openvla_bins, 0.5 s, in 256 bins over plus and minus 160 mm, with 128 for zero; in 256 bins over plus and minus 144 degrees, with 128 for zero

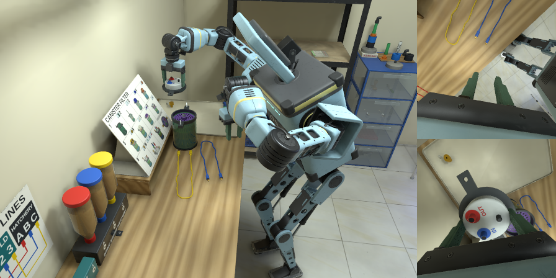R -175 -285 1625, -1 82 58, 93 21 -29, 90. L 98 -14 1237, 0 82 58, 91 -24 34, 36. Base. Camera 977, 0 -82 -57

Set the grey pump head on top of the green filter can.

156 190 74 128 128 128 181 128 128 128 128 128 128 83 128 128 128
